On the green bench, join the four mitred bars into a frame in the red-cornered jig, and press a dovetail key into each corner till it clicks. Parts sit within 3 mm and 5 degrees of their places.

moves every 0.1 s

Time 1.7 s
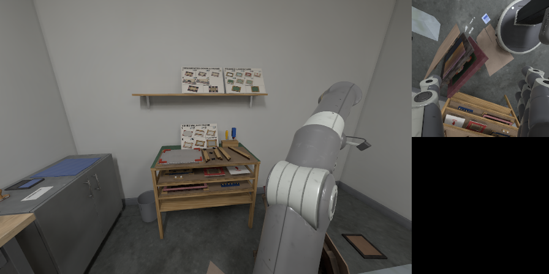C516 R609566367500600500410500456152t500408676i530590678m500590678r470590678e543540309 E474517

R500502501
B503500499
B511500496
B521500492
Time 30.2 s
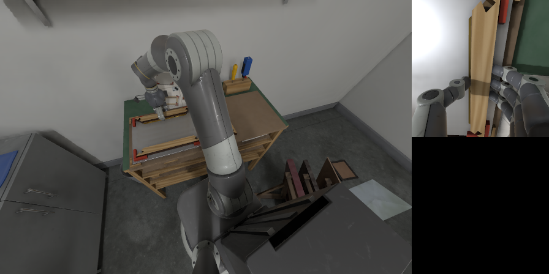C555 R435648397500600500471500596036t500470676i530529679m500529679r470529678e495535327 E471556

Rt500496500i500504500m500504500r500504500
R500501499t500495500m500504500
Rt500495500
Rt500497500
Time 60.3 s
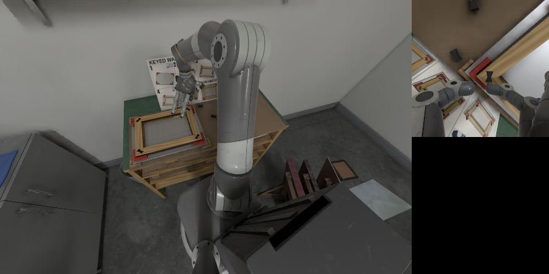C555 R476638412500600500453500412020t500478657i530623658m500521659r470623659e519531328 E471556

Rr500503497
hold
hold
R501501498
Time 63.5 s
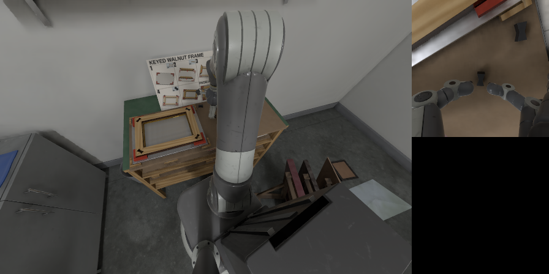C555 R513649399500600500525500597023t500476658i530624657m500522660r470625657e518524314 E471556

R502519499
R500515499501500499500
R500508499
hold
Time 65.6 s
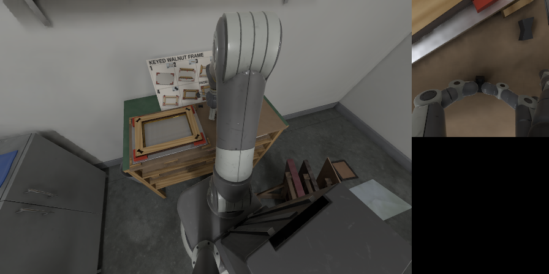C555 R513651399501600500525500597005t500483658i530614665m500512660r470614665e518525315 E471556

R499467497500499500500i500492505r500492505
R497461493500495500500i500492505r500492505
R490470480500483500500i500492505r500492505
R482484466499471500500i500492505r500492505
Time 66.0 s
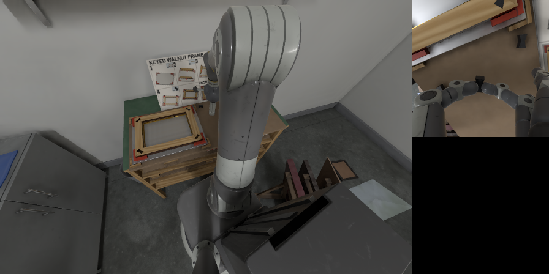C555 R510637393500600501507499600005t500484658i530604671m500512660r470604672e518521305 E471556

R478494459499465500500i500492504r500492504
R477498457499462500500i500493504r500494503
R477500456499462500500i500494503r500496502
R477501457499462500500r500496502
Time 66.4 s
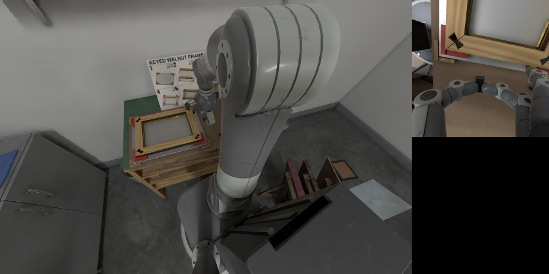C555 R501636377500600501458499591005t500484658i530597676m500512660r470597675e518518289 E471556

R477502457499463500500
R478503459499464500500
R482508465499470500500
R486515473499477500500
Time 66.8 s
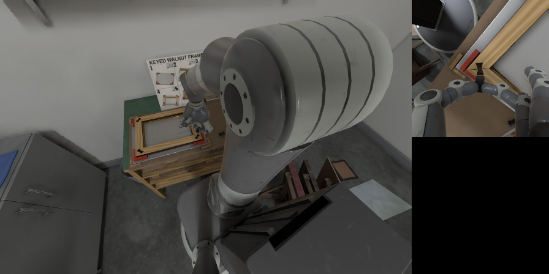C555 R490639359501600501416500554005t500484658i530595676m500512660r470595677e519517277 E471556

R492518485499487500500
R497517494
R500510498
R501504499500500501500
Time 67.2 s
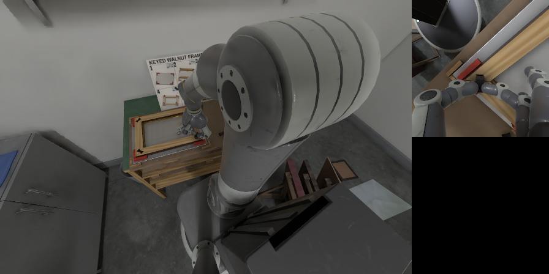C555 R489644356501600500412501547005t500484658i530595676m500512660r470595677e518517278 E471556

hold
hold
R501501499500501500500
R501502499
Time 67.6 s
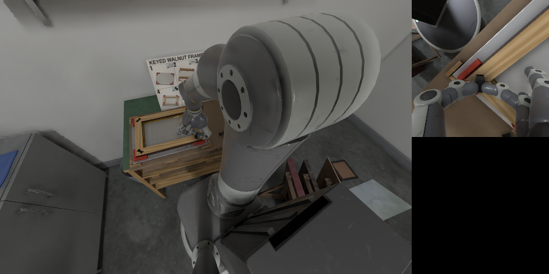C555 R489645356500600500412500548005t500484658i530595676m500512660r470595677e518517279 E471556

R501504500
R500505500
R500505499
R501505499
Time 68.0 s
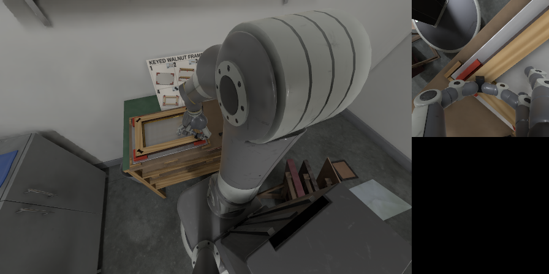C555 R489647356500600500412500548005t500484658i530595676m500512660r470595677e518517280 E471556

R501503499
hold
hold
Rt500502499m500497499
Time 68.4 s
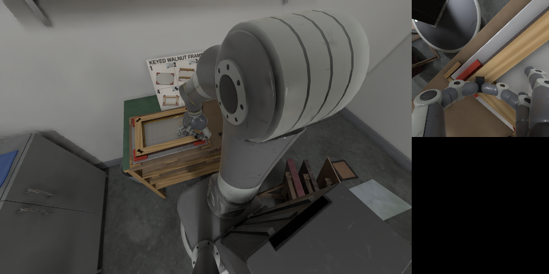C555 R489647356500600500412500548005t500484658i530595676m500512660r470595677e518517281 E471556

Rt500501500m500499500
Rt500498500m500502500
Rt500497500m500503500
Rt500494500i500504498m500506500r500504498
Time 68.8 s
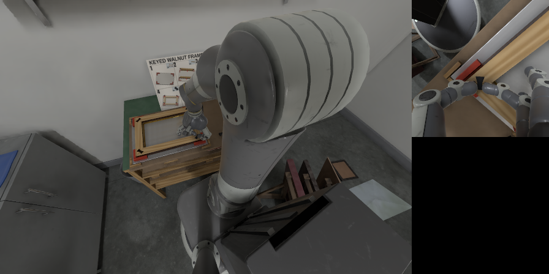C555 R489647356500600500412500548009t500482658i530595676m500514660r470595677e518517280 E471556

Rt500493500i500516491m500509500r500516491
Ri500519489r500517491
Ri500519488r500516490
Ri500514490r500515489
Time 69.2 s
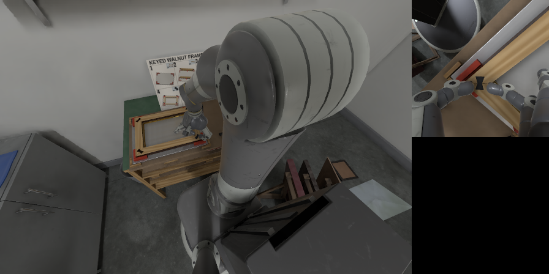C555 R489647356500600500412500548022t500476658i530613666m500522660r470612667e518517280 E471556

Ri500510492r500512491
R503499498i500506495r500508493
R508496495i500504497r500503497
R512497493i500502498r500503497
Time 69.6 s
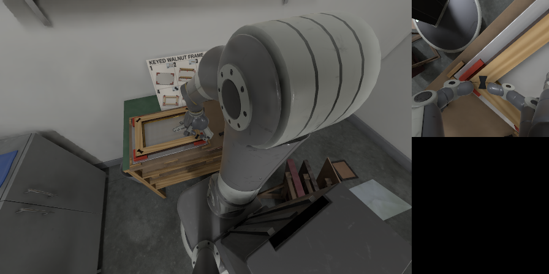C555 R491646355500600500412500547024t500475658i530625657m500522660r470620661e518517279 E471556

R513500493r500503497
R510505495i500501499
R505509497r500503497
R501512498i500505496r500503497
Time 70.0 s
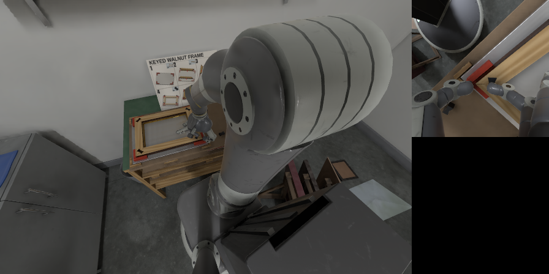C555 R494648354500600500412500548023t500475658i530622659m500522659r470619662e519517277 E471556

R500512499r500503497
R501513498i500501498
R502515498m500502505r500506494
R503514497m500503507
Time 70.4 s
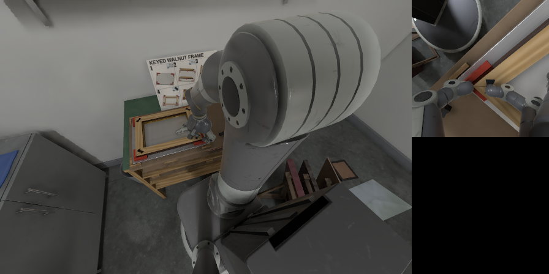C555 R493650355499600501412498547020t500475658i530624657m500519653r470618663e519517279 E471556

R503513497t500501500i500501500m500506508
R504507497t500504499i500500501m500502506r500505496
R504497497t500504498i500496504r500502498
R503486497i500493506m500501505r500500499
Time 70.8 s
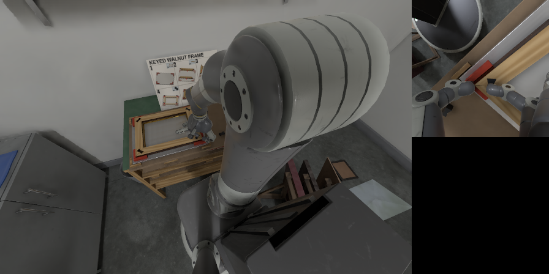C555 R494649354499600501412499547020t500477658i530624658m500521657r470620661e519517278 E471556

R501475498i500494505m500498502r500498502
R500472499t500497501i500503497m500501502r500509492
R501478499r500510491
R501486500m500502501r500506494
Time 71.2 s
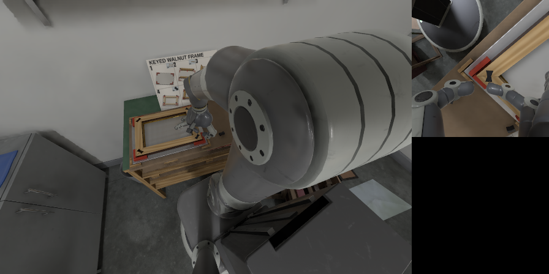C555 R494638354500600501412500548021t500477657i530622659m500521660r470623658e520517270 E471556

hold
hold
hold
hold
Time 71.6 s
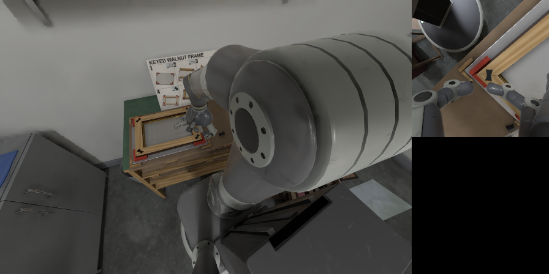C555 R494637354500600500412500548023t500476658i530624657m500522660r470625656e520517270 E471556

R509500502500505500500
R519500506500511500500
R531500511500518500500
R540500515500524500500
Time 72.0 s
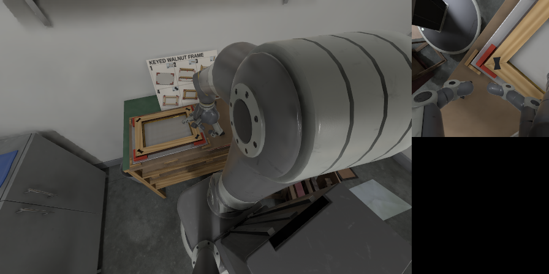C555 R504637358500600500424500565023t500476658i530624657m500522660r470625656e520517271 E471556

R545501518500527500500
R546504518500527500500
R538512514501522499500
R527521509501515499500
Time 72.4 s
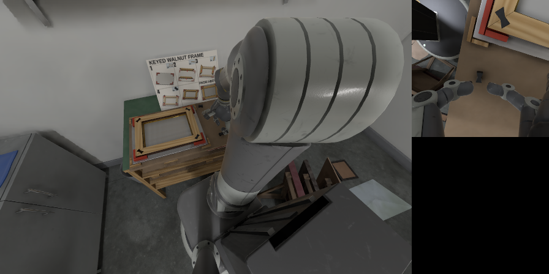C555 R521640364500600500452500588023t500476658i530624657m500522660r470625656e520517278 E471556

R513523504501508499500
R504519501
R500511499
hold
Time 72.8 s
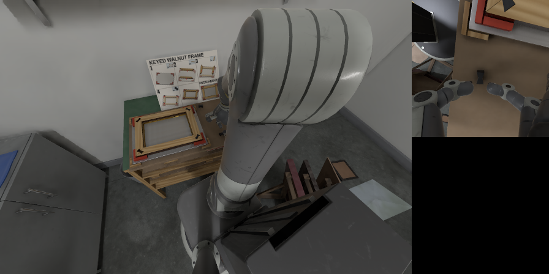C555 R523647365500600500456500590023t500476658i530624657m500522660r470625656e521517284 E471556

hold
hold
R501509499
R501517499
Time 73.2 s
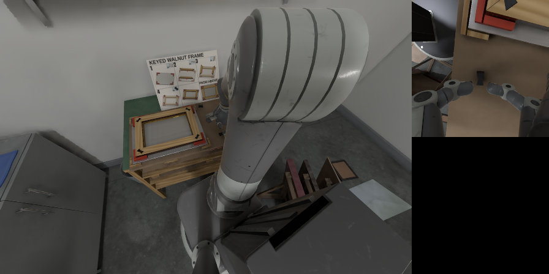C555 R523649365501600500456500590023t500476658i530624657m500522660r470625656e521517285 E471556

R501519499
R501515498
R501509498
hold
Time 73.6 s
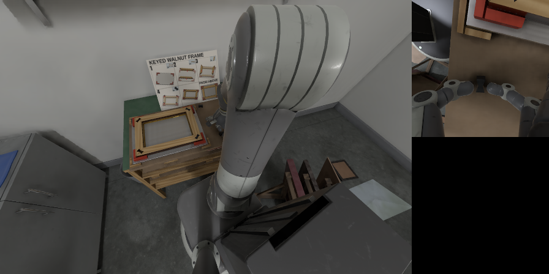C555 R524654365501600500456500590023t500476658i530624657m500522660r470625656e521518290 E471556

hold
hold
Rt500506500m500495500
hold
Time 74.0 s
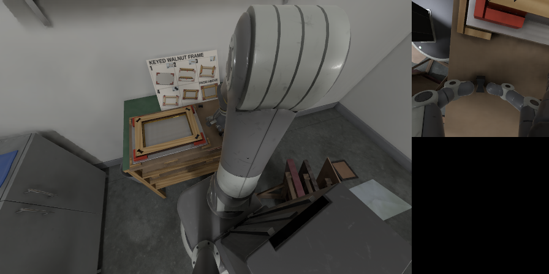C555 R524654365501600500456500590019t500478658i530624657m500520660r470625656e521518290 E471556

Rm500495500
Rt500504500m500495500
Rm500495500
Rt500503500m500495500
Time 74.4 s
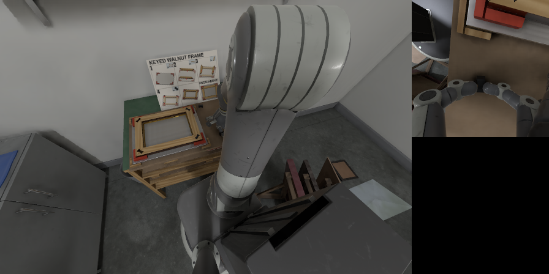C555 R524654365501600500456500590008t500482658i530624657m500514660r470625656e521518290 E471556

Rt500504500m500495500
Rt500504500m500495500
Rt500500499m500498499r500500501
Rt500501498i500496504m500495497r500497503
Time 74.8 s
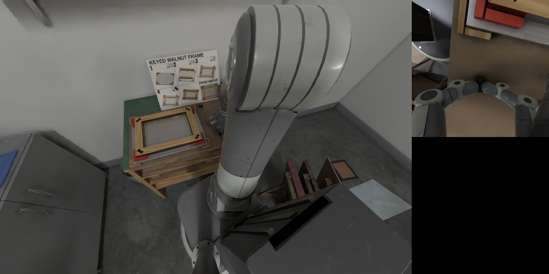C555 R524654365501600500456500590005t500483659i530624657m500512661r470625656e521518290 E471556

Rt500502497i500493506m500494495r500493506
Ri500493506r500493506
R500494499t500505498i500492506m500494497r500492506
R500484499i500492506r500492506
